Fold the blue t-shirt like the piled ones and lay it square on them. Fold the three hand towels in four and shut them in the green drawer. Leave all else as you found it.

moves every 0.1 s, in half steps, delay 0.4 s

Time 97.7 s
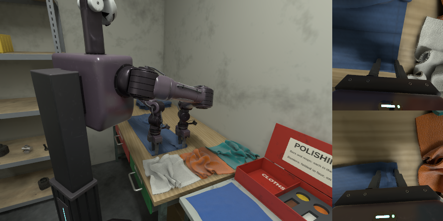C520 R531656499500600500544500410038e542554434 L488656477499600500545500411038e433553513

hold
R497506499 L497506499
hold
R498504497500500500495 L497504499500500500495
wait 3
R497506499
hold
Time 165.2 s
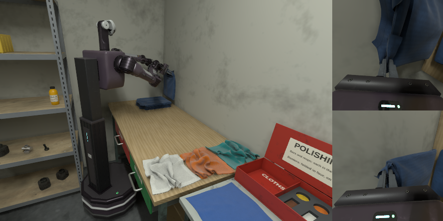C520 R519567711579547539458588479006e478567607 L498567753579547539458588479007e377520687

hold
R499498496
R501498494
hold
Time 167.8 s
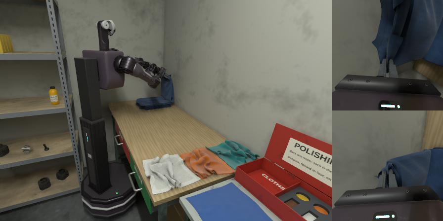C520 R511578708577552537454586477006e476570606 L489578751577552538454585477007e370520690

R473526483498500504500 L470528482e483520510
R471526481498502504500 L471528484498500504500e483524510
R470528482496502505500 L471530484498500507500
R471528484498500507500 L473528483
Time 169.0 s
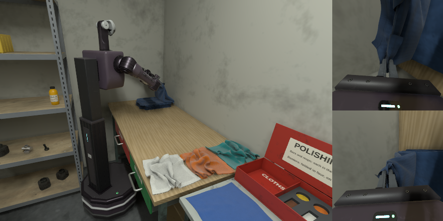C520 R493598699571562535445579472006e477575602 L471598741571562535445579472007e356523695

R473528483498502504500 L472528486498500504500
R473528483499502506500 L473530483498500504500
R473526483 L473530483498500504500
R473526483498500504500 L472528486498500504500
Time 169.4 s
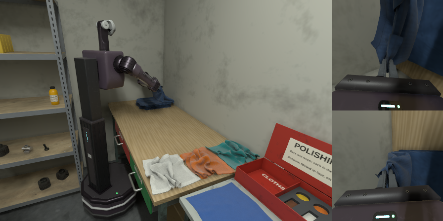C520 R487605696569564534443577471006e476576601 L465605738569564534442576471007e352526696

R473528483498500504500 L474526484500500503500
R471528484498500504500 L473528483500500503500e481524501
R471528484498500504500 L473528483498500504500e484526502
R471526484498500504500 L474528484498500504500
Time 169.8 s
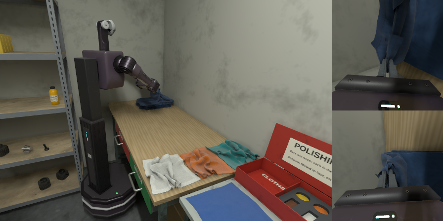C520 R481611693567567532440575471006e475578600 L459612735567567533440574470007e348528696

R473528483498500504500 L474528484499500506500
R473528483 L471528484499500506500
R473528483500500503500 L473528483498500504500
R473526483499500506500 L474528484
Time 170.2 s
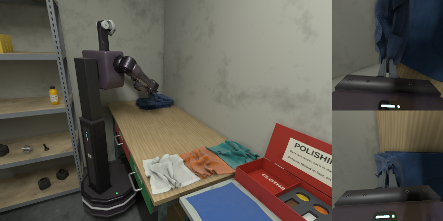C520 R475618690565569531438572469006e473580600 L453618733565569532439572469007e343532696

R473526483 L474528484498500504500
R471528484498500504490e487520485 L471528484
R471528484498498504500 L473528483498502504500
R471526481 L473528483e486524498
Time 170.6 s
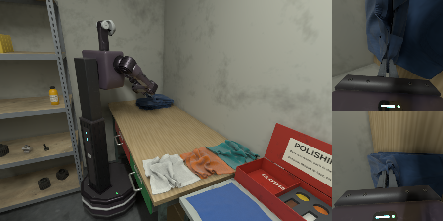C520 R469625687564571530436570469006e471582599 L448625730563571531436570468007e340534696

R473524483498500504500 L473526483500500503500e483524497
R474524484 L471524484498500504500
R474522484498500504500 L473520487498500504500
R477518485 L477518485
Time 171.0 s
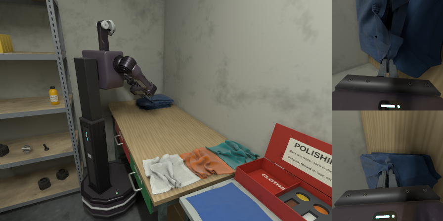C520 R463631684561573530434568467006e469585597 L442631727561573530434568467007e337536696

R477514485500500503500 L479516485500500503500
R479512485 L482512489
R482510489498500504500 L485510489500500503500
R487508489 L487510492
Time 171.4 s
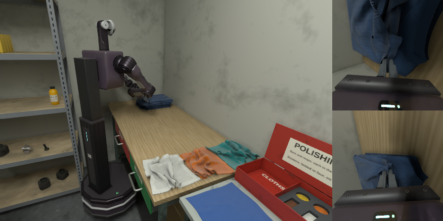C520 R457637681560575529433566466005e467587596 L435637724559575529433566466006e333539696

R489508491 L490510493
hold
R494506492496500505500
R494506492
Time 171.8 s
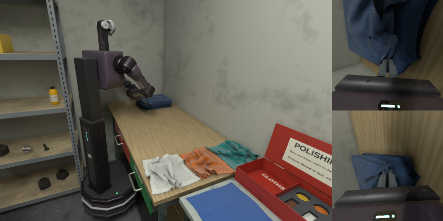C520 R454639679559575529433566467005e466587597 L432639722559576529432565466007e331540695

hold
hold
hold
hold
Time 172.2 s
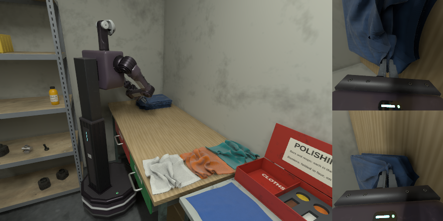C520 R453639679559575529433566467006e466587597 L432640722559575529433566466007e330540695

hold
R492504493498500507500 L494506495498500507500
R492502493494500509500 L492502496496500508500
R491500491494498512500 L494500495494500512500
R490498490493498515500 L491498494493500515500
R493498490493500515500 L492498493493500515500
R493498490492500513500 L492498493494500512500
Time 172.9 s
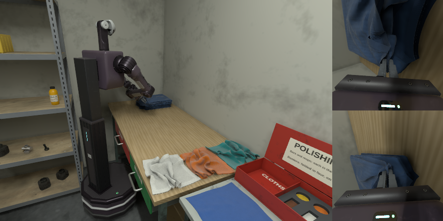C520 R453639679558576529432565467006e466588597 L431639721558576529432565466007e331540695

R491500491492500513500 L492498493494500512500
R490502490492500513500 L492500493493500515500
R490502490493500515500 L491502494495500514500
R490504490493500515500 L490502493494500512500
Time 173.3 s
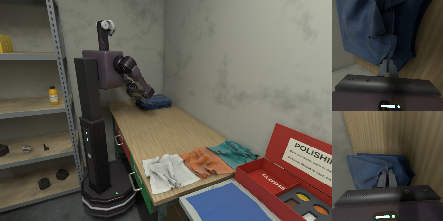C520 R452639678552582526427558464005e465590594 L430639721552582525427558464006e332538695

R490504490494500512500 L490502493495500511500
R490504493 L491502494496500508500
R492504493496500505500
hold
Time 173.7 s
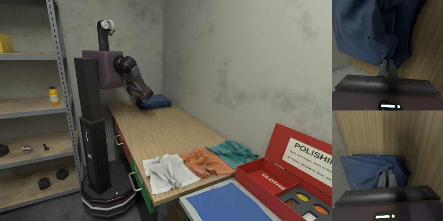C520 R450639677544587522422550462005e463592592 L429639720545587522422550461006e335536696

hold
hold
R499502496498500501510 L498502497501500502504
R499500496 L498500497501500502509
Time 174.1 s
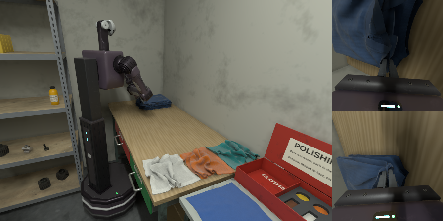C520 R449639677541589520421546460005e461593591 L428639720541589520421546460006e336535696

R499498496 L499498496
R498496494500500503515 L499496496498500501514
R498496494 L502492496500500500500
R502494496501500502506 L500492497502500499505
R502492499 L502494496
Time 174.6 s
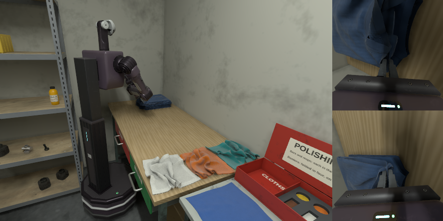C520 R449639677542589520421547460005e461593592 L427639720541589521420546461014e336535696

R502492499500500500500 L502494499
R500494497 L502494499
R499496496 L499494498
R498496497 L498494497
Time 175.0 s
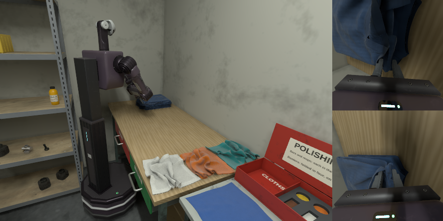C520 R449638676541589520420546460026e462593591 L427638719541589520420546461025e336535696

R496494495500500503503 L496494495500498503503
R496494495 L496496495
R496496495 L498494494
R496494495501498504500 L496494495498500504500
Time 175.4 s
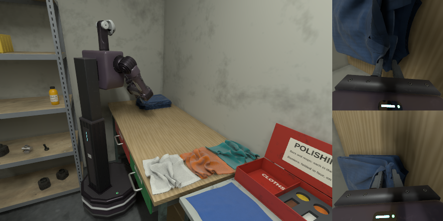C520 R449637677541589520420546460026e462593591 L427637719541589520420546461025e336534696

R496492495503498508500 L494492495498500507500
R498490494503498508500 L494490495496500508500
R499488491503496508500 L492490493496500508500
R499486491504496509500 L494488495496500508500e516488501
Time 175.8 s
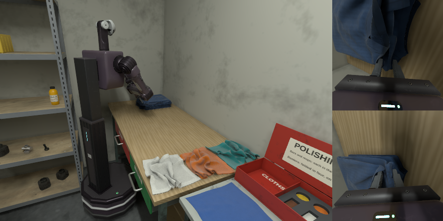C520 R448636676539590520420544460029e463593592 L426636719540590520420545460028e335534696

R499484491504498509500 L494486495498500507500e518486501
R500484490504498509500 L494484495499500508500
R500484490504496509500e496510491 L492484493497500510500
R502484489504496509500e494510492 L496484495496500508500
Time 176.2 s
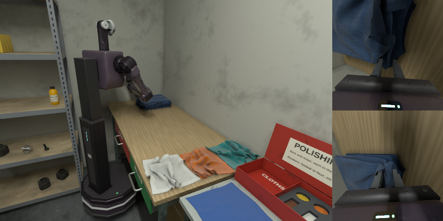C520 R447634675533592523418540459029e462595589 L425635718534592517418539458028e337532696

R505484489503498508500e492510486 L498486497496500508500
R506484488504498509500e487512479 L496482498496500508500
R508486484507496510500 L498482497495502511500
R513484481509496509500 L498482497495502511500
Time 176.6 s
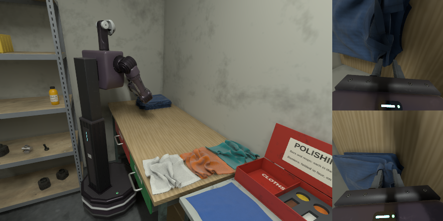C520 R447631674525593527416534458029e462597584 L424631718528595515415532457028e339529696

R518482477509498509500 L498482497495500511500
R521482475509498509500 L496480498495500511500
R523484471506496508500 L497480500495500511500
R526484468506496508500 L497478500495500511500
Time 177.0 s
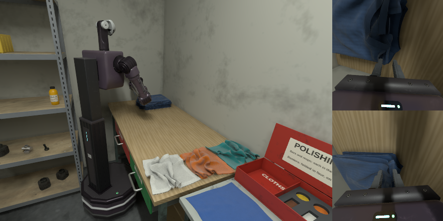C520 R449628671518593531415531457029e460599580 L423628718522597512413525457028e342527696

R529484469509498509500 L499478498495500511500
R526484471508498507500 L499478498496500508500
R521486475506498505500 L499482498498500507500
R512492486 L500490500498500504500
